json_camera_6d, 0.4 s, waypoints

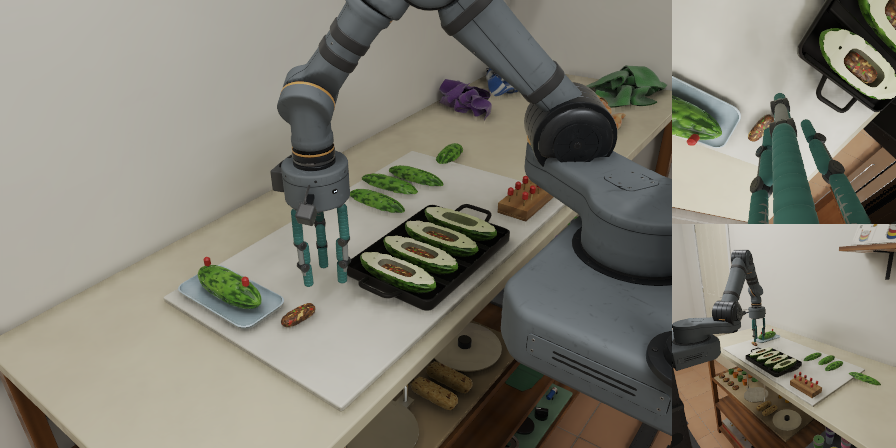R -19 77 1037, 7 85 51, 82 -34 46, 48. Base. Camera 671, -6 -86 -51
{"arm": {"position": [-0.019, 0.077, 1.037], "rotation": [-0.566, -0.393, 0.725, 0.822, -0.340, 0.457], "gripper": 0.048}, "base": [0.000, 0.000, 0.000]}

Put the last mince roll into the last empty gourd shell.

{"arm": {"position": [-0.065, 0.109, 1.018], "rotation": [-0.247, -0.489, 0.837, 0.967, -0.178, 0.181], "gripper": 0.048}, "base": [0.000, 0.000, 0.000]}
